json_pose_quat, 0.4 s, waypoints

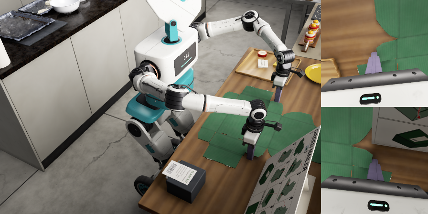R 588 -232 833, 0 0 -100, 6 -100 0, 0. L 566 182 834, 0 0 -100, 5 -100 0, 0. Base. Camera 833 -1143 1869, -47 61 -63, 83 55 -8
{"right": {"position": [0.588, -0.232, 0.833], "rotation": [0.002, 1.000, 0.029, 0.001], "gripper": 0.000}, "left": {"position": [0.566, 0.182, 0.834], "rotation": [0.001, -1.000, -0.026, 0.001], "gripper": 0.000}, "base": [0.000, 0.000, 0.000]}

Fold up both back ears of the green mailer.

{"right": {"position": [0.585, -0.210, 0.863]}, "left": {"position": [0.568, 0.160, 0.864], "rotation": [0.001, -1.000, -0.027, -0.001]}}
